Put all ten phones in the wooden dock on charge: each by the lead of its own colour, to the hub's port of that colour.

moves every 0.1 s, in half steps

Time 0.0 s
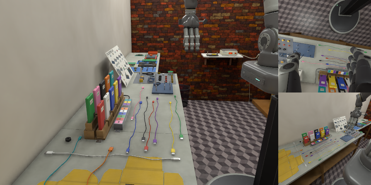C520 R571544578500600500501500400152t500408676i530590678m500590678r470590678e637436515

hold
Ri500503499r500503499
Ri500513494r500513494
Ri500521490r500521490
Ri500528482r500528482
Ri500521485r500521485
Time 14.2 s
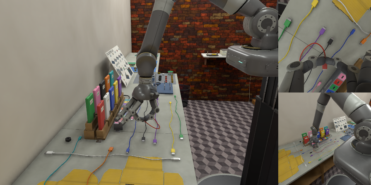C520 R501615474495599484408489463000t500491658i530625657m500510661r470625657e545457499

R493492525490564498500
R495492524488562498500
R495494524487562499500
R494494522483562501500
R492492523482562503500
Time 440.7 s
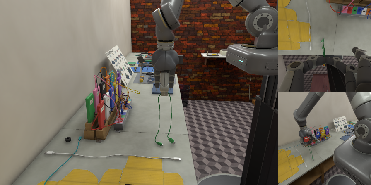C520 R521572449501600507512493599000t500490660i530595676m500508662r470595676e562438506

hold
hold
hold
R502504510
R504510520
R505516537
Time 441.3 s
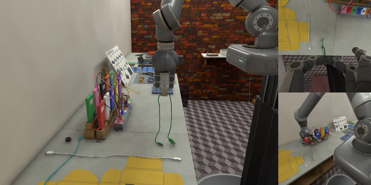C520 R522573451501600507512493599000t500490660i530595676m500508662r470595676e562438507

R506522554
R508530569
R510536574
R512540573
R510544570
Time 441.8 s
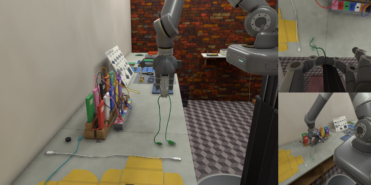C520 R524582469501600507512493599000t500490660i530595676m500508662r470595676e564439516

R511548565
R510552563
R512556562e490530537
R512556558500500500500e487532536
R511558556
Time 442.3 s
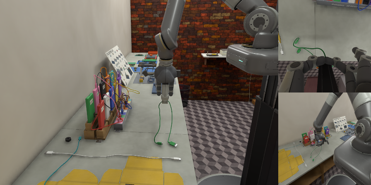C520 R527596486501600507512493599000t500490660i530595676m500508662r470595676e561446526

R509560551
R507562547
R506562543
R505564537
R505562533e480548519
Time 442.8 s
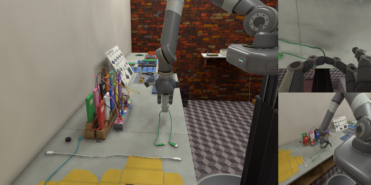C520 R529614499501600506512494599000t500490660i530595676m500508662r470595676e555458532

R503556527e482546519
R503548523e484540513
R502540514
R501530508
R500520504
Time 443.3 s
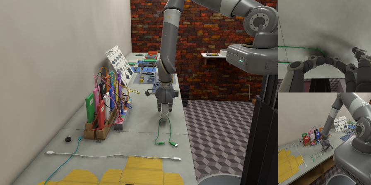C520 R529627504501600507512493599000t500490660i530595676m500508662r470595676e551469535

R500512504
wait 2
R502500499
hold
Rm500475482
Rt500510491i500508497m500482487r500508496
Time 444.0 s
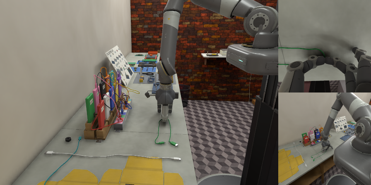C520 R530629504501600507512493599000t500490660i530595676m500508662r470595676e551470535

Rt500499496i500520489m500497494r500520489
Rt500492498i500523486m500507498r500522487
Rt500491499i500518488m500509499r500520487
Rt500491500i500514489m500510500r500514489
Rt500495500m500505500
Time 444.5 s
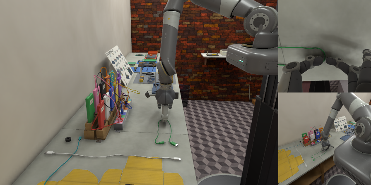C520 R530629504501600507512493599010t500482658i530620661m500516660r470621660e551470535

Rt500499500m500501500
Rr500504496
R500498500
R498498501
R498498501r500503497
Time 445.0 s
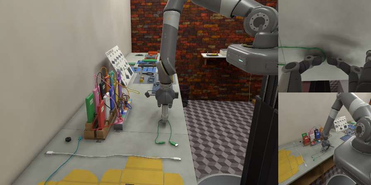C520 R529628505501600507512493599012t500481658i530625657m500517660r470621660e551470535

R500496500r500503497
R500490500
R499480498
R494468492r500503497
R489460481e511472491
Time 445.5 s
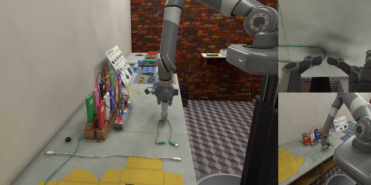C520 R529623503501600507512493599012t500481658i530625657m500517660r470620661e552466534

R482462464
R476466449r500503497
R472470440
R473474442r500503497
R479482457r500506494
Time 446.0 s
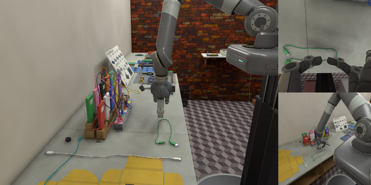C520 R522614489501600507512493599012t500481658i530625657m500517660r470618663e551460526

R486488473
R494494487r500507494
R498498496
Rr500503497
Rr500503497
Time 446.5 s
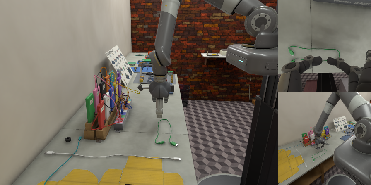C520 R521613487501600507512493599012t500481658i530625657m500517660r470622660e550460524

hold
Rr500505496
R499500494500498500500
R497502482500494500500
R495502463500486500500r500501499e486510487
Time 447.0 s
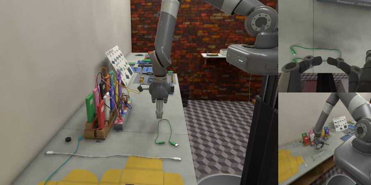C520 R520613484501600507508493599012t500481658i530625657m500517660r470625657e549460523

R494502441500478500500e480514474
R494504424500472500500e474516461
R493504414500468500500e470520452
R492504412500466500500e472520451
R495506417500468500500e473524453
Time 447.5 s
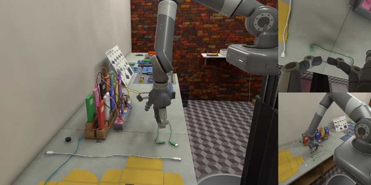C520 R518615462499600507479493598012t500481658i530625657m500517660r470625657e542465513

R497510432500476500500e478524459
R497514447501482502500e482522469
R498514466498488501500e487520480
R499512483498494501500e492512491
R500510496
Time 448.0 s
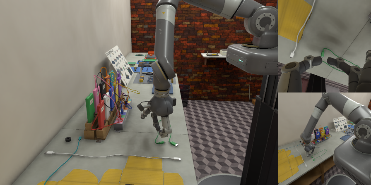C520 R518618452498600507467493594012t500481658i530625657m500517660r470625657e538471505

hold
hold
hold
R497512499
R494526496
R491540495500502500500
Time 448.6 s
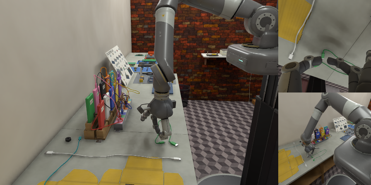C520 R517621451498600507467493594012t500481658i530625657m500517660r470625657e536474504

R489546496
R494540496
R497530499
R498518501
R500512500
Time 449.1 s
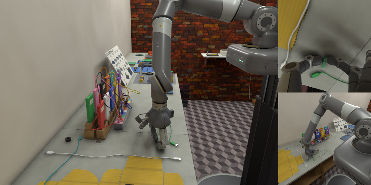C520 R516631451498600507468493594012t500481658i530625657m500517660r470625657e533482501

R500506500
hold
hold
Rt500504501m500496501
hold
Rm500501501
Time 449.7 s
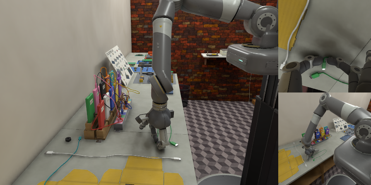C520 R515631451497600507468493594009t500483658i530625657m500516660r470625657e533482501

Rt500504500
hold
Rt500503500
Rt500503501
Rt500503501
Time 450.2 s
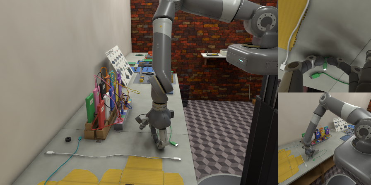C520 R516631450497600507468493594006t500488657i530625657m500517659r470625657e533482501

Rt500503501
Rt500503500
Rt500504500
hold
Rt500499500
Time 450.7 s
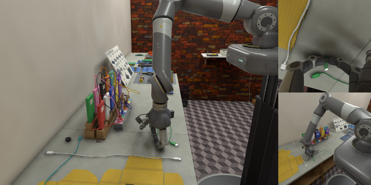C520 R516631450497600506468493594005t500490658i530625657m500518660r470625657e533482501

Rt500503497i500497503m500491497r500497503
Rt500508494i500493506m500483492r500493506
Rt500513491m500478487r500493506
Ri500492506m500482489r500492506
Rt500510494i500492506m500484491r500492506
